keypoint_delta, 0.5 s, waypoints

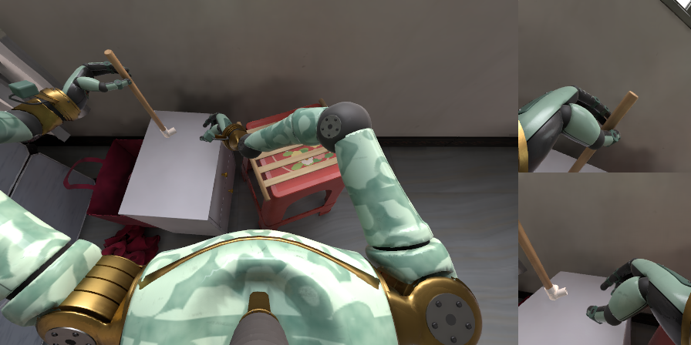R -155 493 346, -78 62 6, 8 0 100, 19, tips 13 17 104, 13 61 105, 5 36 62. L -292 327 372, 92 20 33, 34 0 -94, 17, tips 13 -23 104, 18 -51 105, 4 -54 105. Head 0 66. Camera 964, 0 92 40, 100 0 0

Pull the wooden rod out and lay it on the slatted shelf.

R500500500500500495500500504t500500500i500500500m501500500 L500500500495500514505500486t500493500i500509500m500507500
